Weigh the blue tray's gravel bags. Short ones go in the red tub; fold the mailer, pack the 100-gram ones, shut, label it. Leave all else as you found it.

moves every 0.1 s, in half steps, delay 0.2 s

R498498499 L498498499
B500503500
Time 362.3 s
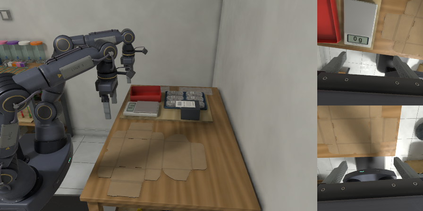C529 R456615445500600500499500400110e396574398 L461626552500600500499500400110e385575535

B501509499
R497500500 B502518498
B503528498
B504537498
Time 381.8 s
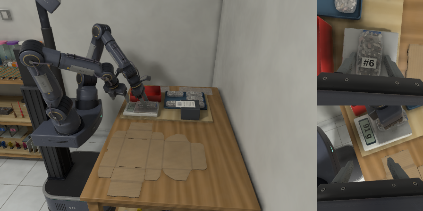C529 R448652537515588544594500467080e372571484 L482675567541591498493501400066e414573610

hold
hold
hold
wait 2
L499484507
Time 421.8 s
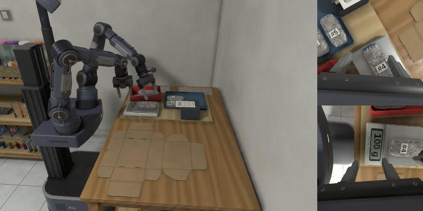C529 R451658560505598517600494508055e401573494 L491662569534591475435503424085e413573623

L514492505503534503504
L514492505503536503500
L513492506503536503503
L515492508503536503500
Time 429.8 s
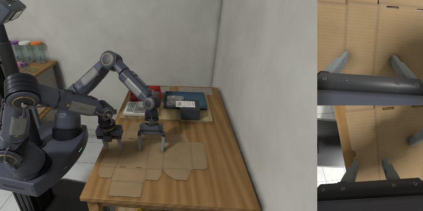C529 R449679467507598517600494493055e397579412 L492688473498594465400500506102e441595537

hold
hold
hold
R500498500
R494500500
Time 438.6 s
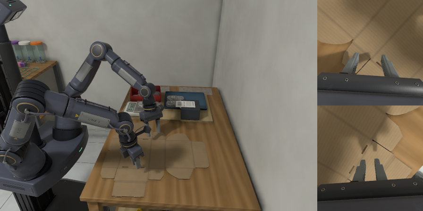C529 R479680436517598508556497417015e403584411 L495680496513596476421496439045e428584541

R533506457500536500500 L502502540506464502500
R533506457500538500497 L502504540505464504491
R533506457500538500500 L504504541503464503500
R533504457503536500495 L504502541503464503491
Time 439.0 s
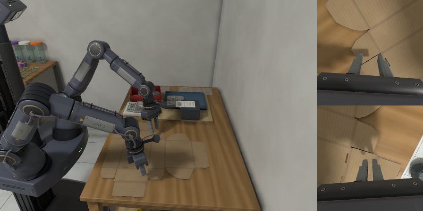C529 R487681426517598504531499405004e407587411 L496681505517597484440497420028e425582540

R531506458503536500500 L502500540503464503500
R529506459500536500500 L504502541503464503492
R518502476500522500500 L504502541503464503500
L502502540505464504492
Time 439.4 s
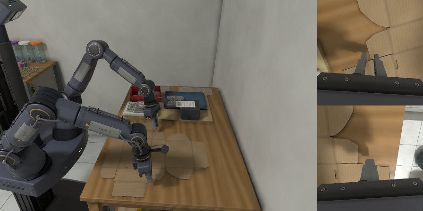C529 R494682417517598501503500400000e412591412 L497682513518598490465497407010e424581539

L502502540505464504500
L502502537503468503500
L500502524503480500500
hold
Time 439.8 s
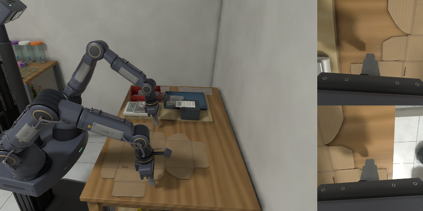C529 R496683415517598500497500400000e414593412 L499682522517598498491499400000e424581537

L497498500500498500500
hold
hold
hold
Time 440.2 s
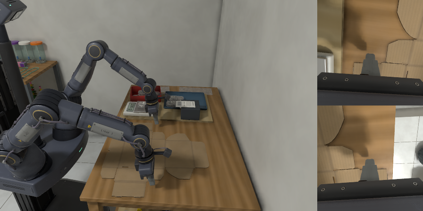C529 R496683415517598500497500400000e414593412 L499683524517598499497500400000e424581536

hold
R497498500
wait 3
R498512499 L498512499
R497524497 L498524499
R497530497 L498530499
R494528500 L496526499
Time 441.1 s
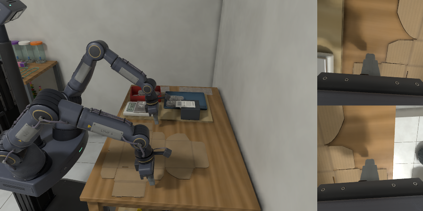C529 R496683415518598500497500400000e414593412 L499684524517598499497500400000e425581536

R480518501 L482516500
R466504499 L467504501
R455498500500502500500 L459498501500502500500
R452498500500504500500 L462498501500504500500
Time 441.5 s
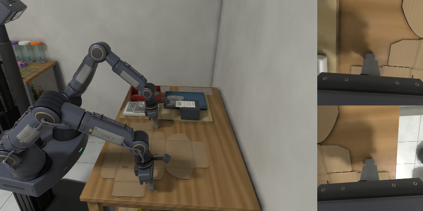C529 R494689415517598500497500400000e415594412 L498689524517598499497500400000e427582535

R451500502500504500500 L465500501500504500500
R449500503500504500500 L465500501500504500500
R449498503 L465498501500504500500
R453494502499502502500 L467494501500504500510
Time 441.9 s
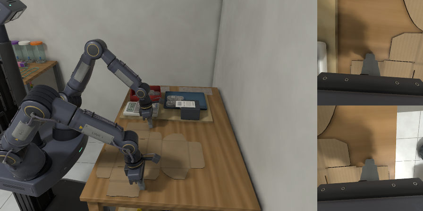C529 R484689415518598499495500400000e408588411 L490689524518598499495500400000e422579537

R472466505499498502500 L484468494500508500507
R488442514498490499510 L502444486500514500512
R482452527495478496508 L507454474498524499500
R468480536493470496511 L502480464497532497512
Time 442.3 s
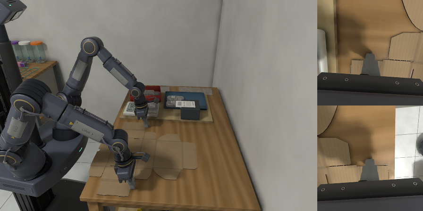C529 R476687416517598498494499400000e402583411 L484687524518598498491500400000e417576539

R462492544491464498500 L499494459497536497500
R460496542490464496516 L497496458497536497526
R457498542491464495500 L497498458495536496500
R457498542493464496515 L496500459495536496509
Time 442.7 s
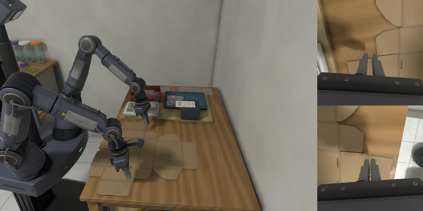C529 R470680423520598498515495401006e395578412 L485681517518598493470499405018e415575541

R459498544491464498500 L495500458497536497500
R459500544491464498505 L497500458497536497509
R460498542493466496500 L496500459495536496500
R459498541491464495505 L496500459495538496509
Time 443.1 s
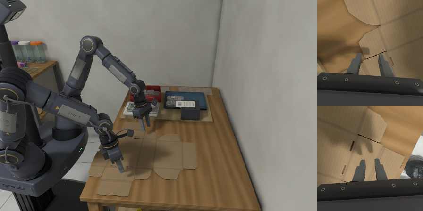C529 R462680432524597497541487410021e389575414 L484681508517597486445497416039e417577542

R459498544491464495500 L495498458497538497500
R459498544491464498505 L495498458497536497509
R458498545491464498500 L495500458497536497500
R458498545493464496504 L495500461495536496509
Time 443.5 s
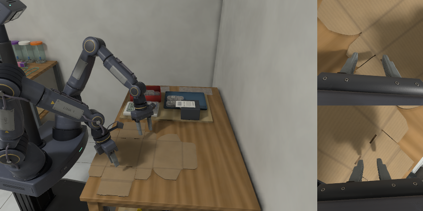C529 R453680441528596498562480424031e384572415 L484681499514597479424497435057e420578542

R457498542493464496500 L495500461495536496500
R457498542491464495505 L496498459497538497509
R459498544491464495500 L496498459497536497500
R459498544491464498505 L493500459497536497509
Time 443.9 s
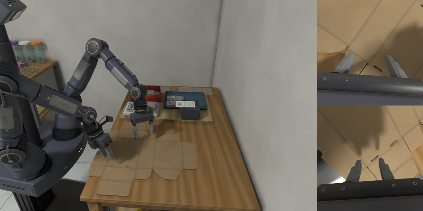C529 R445680451530595499580474445040e380571417 L483681490510596473409497458075e423581542

R459498544491464498500 L495500461495536496500
R457500542493464496505 L493500459494538498509
R458500545493464496500 L495498461497536497500
R460498542493466496500 L495498463497534497500
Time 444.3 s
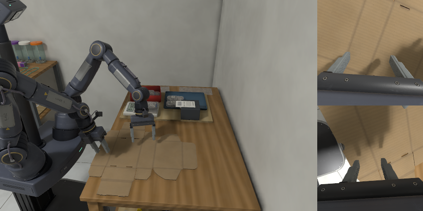C529 R436679460533594502590469471050e377570419 L482681481504595468401499484093e428584541

R475498526494480498500 L494498476497522497500
L497500492
hold
hold
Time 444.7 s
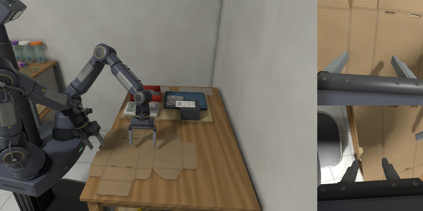C529 R429679468535594504594465493055e376569421 L481681474498594466400500507102e432587540

R502520501501500493500 L499512502
R503538503499500486500 L500524503
R503546503499500489500 L500532503
R503540503499500492500 L499530502
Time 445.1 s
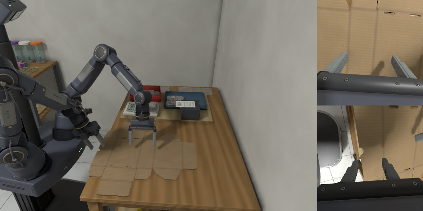C529 R429681469537593504593464493055e377569423 L481682474498594466400500508102e433588540

R501524498 L499526502
R498506499 L497520500
R498500499 L497526500
L496532502
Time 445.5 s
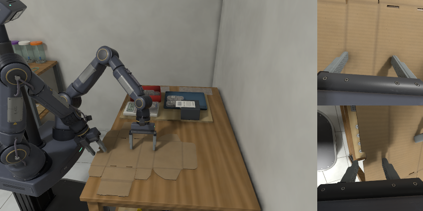C529 R430689469543590504590458493055e381570433 L482688474497594465400500508102e435590540

L496534502
hold
hold
hold
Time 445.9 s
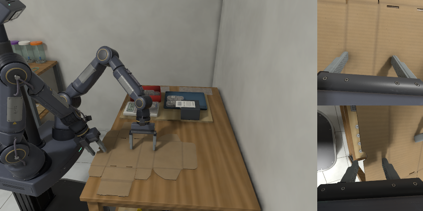C529 R430689469543590504590458493055e381570433 L482688474497594465400500508102e436590540

hold
R501500498
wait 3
R511498499
R520498499
R523498499
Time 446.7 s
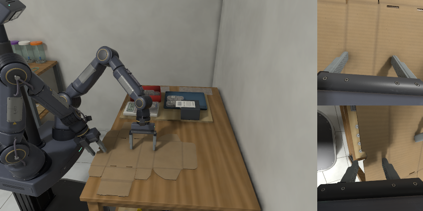C529 R430689469543590504590458493055e381570433 L482688474497594465400500508102e436591540

R521498500
R514492499
R511482499501500498497
R508476499504498495500
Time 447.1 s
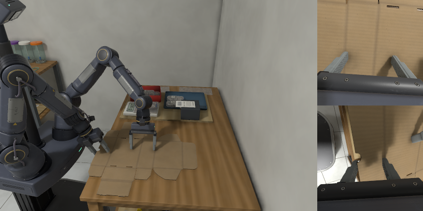C529 R434689469542591503591458493056e383570432 L482688474497594465400500508102e436591540

R508474499507498492493
R511472499509496492500
R514468499512494489494
R520460499513492488500
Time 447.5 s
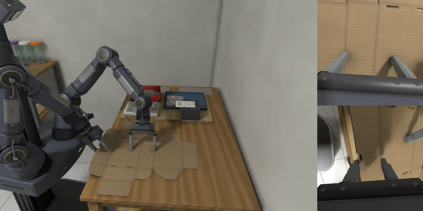C529 R434685469544589507590456493050e380569428 L482688474497594465400500507102e436591540

R524458497513492488500
R518470497509496492500
hold
hold
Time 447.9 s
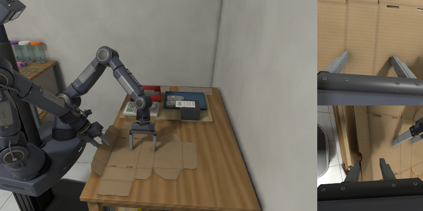C529 R438677469550585518586450493044e374568421 L482688474497594465400500507102e436591540

hold
R523484499506496500500
R545470497511494499500
R558474495513494498500
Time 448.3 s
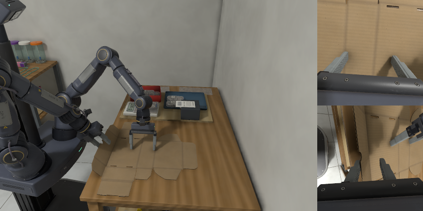C529 R438676468550584519586450494044e373568420 L482688474497594465400500507102e436591540

R559486493513492498500
R559502493511492499500
R559514493510494498500
R551528494507496498500
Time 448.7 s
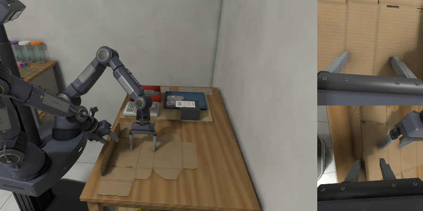C529 R449672468549582530587450493044e377571413 L482688474497594465400500507102e436591540

R542538495
R530550497
R521558497
R517554496
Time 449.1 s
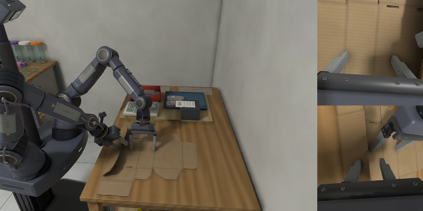C529 R459677467549580534586450494043e387575411 L482688474497594465400500507102e436590540

R504502501500500500500 L504502501500500500500
R504502501
L503504500
hold
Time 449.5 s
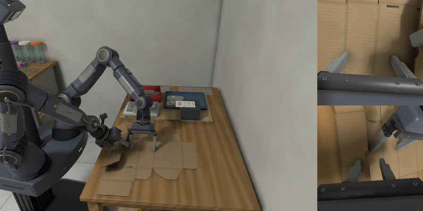C529 R460678467549580535586450493044e389575412 L482688475497594465400499508102e436591540

R502506501
hold
R497498500500500500500 L497508500
R489488498 L496516499
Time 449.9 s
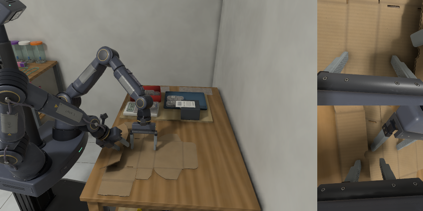C529 R460678467550580535586449494044e389575412 L483688475497594465400500507102e436591540

R472478499495502506500 L494524500
R452470500488506514495 L494534500
R445456499486508519500 L494536500
R447440493484508524490
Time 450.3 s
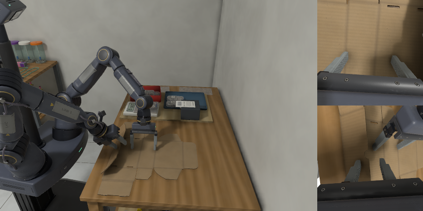C529 R456675467547582532588452494044e386575410 L483688475497593465400500507102e436591540

R442452473487506523500
R431484445490504515494
R427506425493502508500
R426512421493502505497 L493536499
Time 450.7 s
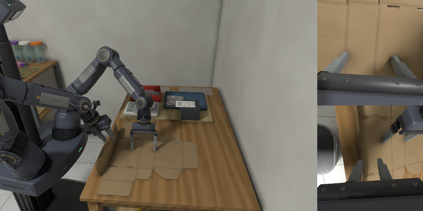C529 R443665463535591521594465493028e375572406 L483688475497593464400500507102e436591540

R436524430493502505500
R450540445
R468556461497500503500
R487570481
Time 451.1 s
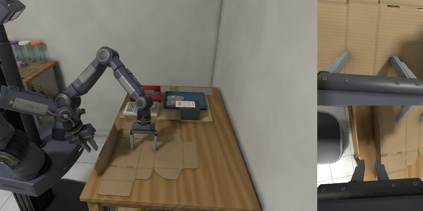C529 R429669447533593516594468493025e356571403 L483688475497593464400500507102e436591540

R502572489
R509564484
R521542470
R537518458
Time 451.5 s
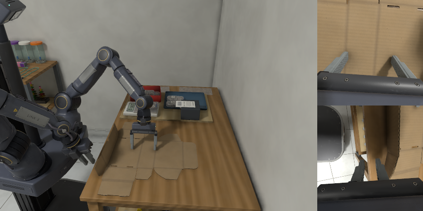C529 R426683443532593516595469494025e363571402 L483688475497593464400500507102e436591540

R551504460
R561500471500502500510
R563496489499500504500
R556494509499500510529
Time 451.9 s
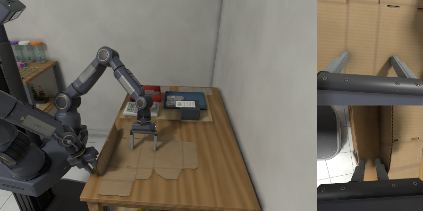C529 R435687435532594516595469494025e371574399 L483688475497593465400500507102e436591540

R543490524500500518500
R519486530502500528531
R508482536503500532500
R505482542502502531500
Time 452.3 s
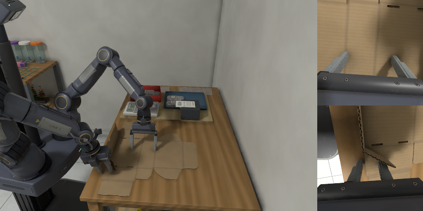C529 R445686437521596516598479494043e381577398 L483688475497593465400500507102e436591540

R510488549501500523492
R516494557501500511479
R514498560
R504496568501500498472
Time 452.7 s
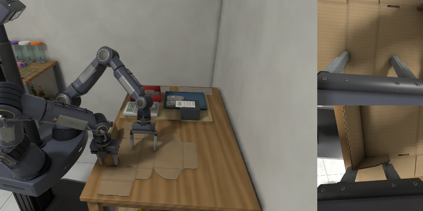C529 R447683446502599517600499493055e391581399 L482688475497594465400500508102e436591540

R505496549503500497500
R503498532504500495484 L491538495
R495500514
R495500509
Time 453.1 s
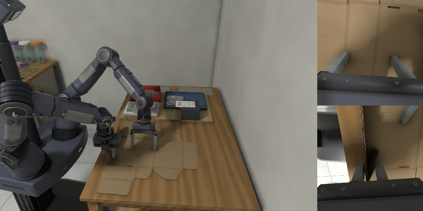C529 R446682455499599516600502493017e396582404 L483688475497594465400500508101e436591540

R498500509
hold
hold
R502500507501498498509
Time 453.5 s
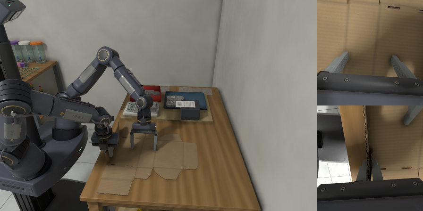C529 R444682456501599517600501492009e395581404 L483688475497594465400500508102e436591540

R506498505
R510490504
R510458504
R504426498501502498500
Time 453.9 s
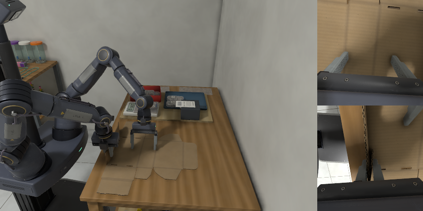C529 R445682457501599517600500493018e395581404 L483688475497594465400500508102e436591540

R511422488501512498500
R520442477501522498505
R525470471502530501500
R528488468502534501504
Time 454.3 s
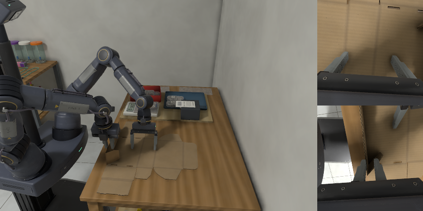C529 R447668456503598517599500487023e389578404 L483688475497594465400500508101e436591540

R529498467502536501500
R531498468502536501503
R529500470502534501500
R531502471502536501503
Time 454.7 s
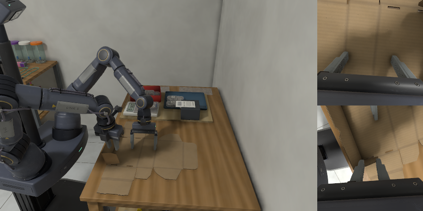C529 R453666449506598518593501463030e387577403 L483688475497594465400500508101e436591540

R530506475502536501500
R531508477502536501503
R534510479502534501500
R536514481502534501503
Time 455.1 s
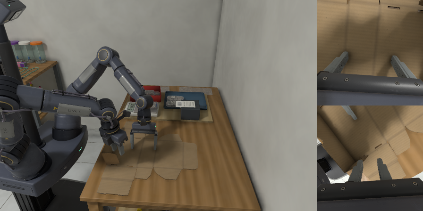C529 R459666443509598517580503440036e388578403 L483688475497594465400500508101e436591540

R536516481500536500500
R533518481500536500503
R534518482502536501500
R534518482502534501503
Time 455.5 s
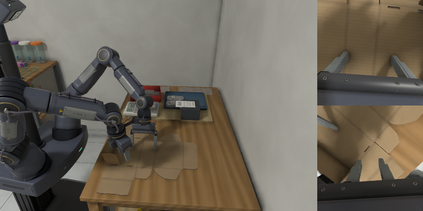C529 R467669439513598514561504421042e393580404 L483688475497594465400500508101e436591540

R534518482502534501500
R533520484503536500504
R532522485503536500500
R529524488502534501503
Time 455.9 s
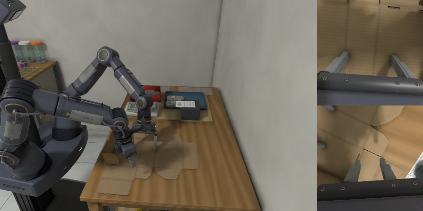C529 R474673435515598512538506408049e398582406 L483688475497594465400500508101e436591540

R528528490500534500500
R525530493500536500503
R524532494502536501500
R522530496502532501500
